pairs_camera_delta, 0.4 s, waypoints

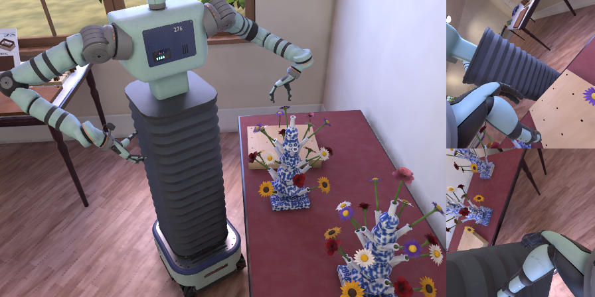R -313 -12 1342, 64 -30 70, 31 94 12, 81, tips 13 -10 103, 18 89 104, 3 90 105. L 266 -225 1628, 7 92 38, 99 -11 8, 63, tips 13 -1 105, 20 -77 105, 5 -77 105. Base. Camera 1781, -6 -80 -60

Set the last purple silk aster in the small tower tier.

R: position x=+0 y=+0 z=+0 rotation rx=+0.0 ry=+0.0 rz=-0.1 thumb thumb_x=+0 thumb_y=+0 thumb_z=+0 | L: position x=+13 y=-21 z=+91 rotation rx=+12.1 ry=-1.0 rz=+0.0 grip=+1 thumb thumb_x=+0 thumb_y=+0 thumb_z=+0 index index_x=+0 index_y=+1 index_z=+0 middle middle_x=+0 middle_y=+0 middle_z=+0 | base forward=+0 left=+0 turn_left=+0.0
